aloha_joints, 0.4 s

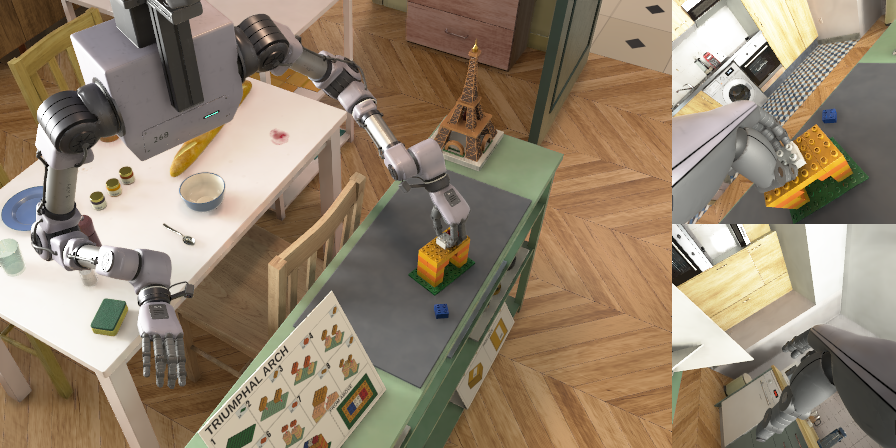R joints -17 17 137 152 53 -161, 454 -291 1103, 54 -45 -71, 79 -1 61, 96, tips 15 -12 123, 26 105 124, 5 106 125, -16 106 122, -40 102 103. L joints -21 46 102 35 -41 18, 404 492 926, 2 -3 -100, -100 -6 -2, 25, tips 15 -26 124, 22 -67 125, 5 -66 125, -12 -43 56, -28 -40 51. Torso joints 604. Base. Camera 1311 -481 2356, -57 40 -72, 59 80 -3
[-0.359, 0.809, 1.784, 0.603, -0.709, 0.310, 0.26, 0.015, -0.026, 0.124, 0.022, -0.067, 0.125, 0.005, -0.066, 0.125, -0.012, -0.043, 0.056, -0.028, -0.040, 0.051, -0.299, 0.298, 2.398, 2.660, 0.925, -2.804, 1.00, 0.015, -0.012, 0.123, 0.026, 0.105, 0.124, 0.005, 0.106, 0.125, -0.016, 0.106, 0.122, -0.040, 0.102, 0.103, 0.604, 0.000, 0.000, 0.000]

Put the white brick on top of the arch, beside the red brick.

[-0.350, 0.789, 1.771, 0.597, -0.716, 0.301, 0.11, 0.020, -0.067, 0.105, 0.020, -0.046, 0.118, 0.005, -0.045, 0.115, -0.012, -0.042, 0.056, -0.027, -0.039, 0.051, -0.299, 0.303, 2.399, 2.661, 0.928, -2.801, 1.00, 0.015, -0.012, 0.123, 0.026, 0.105, 0.124, 0.005, 0.106, 0.125, -0.016, 0.106, 0.122, -0.040, 0.102, 0.103, 0.604, 0.000, 0.000, 0.000]
